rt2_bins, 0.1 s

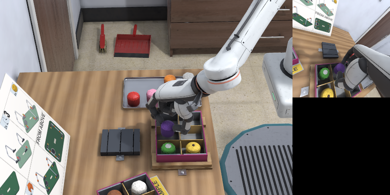R 565 318 72, 6 1 -100, 79 -61 5, 20, tips 24 38 155, 24 95 157, 9 63 92, -14 60 81, -31 59 74. Camera 620 1340 1051, 1 -76 -64, -100 1 -2

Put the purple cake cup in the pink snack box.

0 128 128 123 128 128 128 246 128 128 128 128 128 128 128 128 128 128 128 128 128 128 128
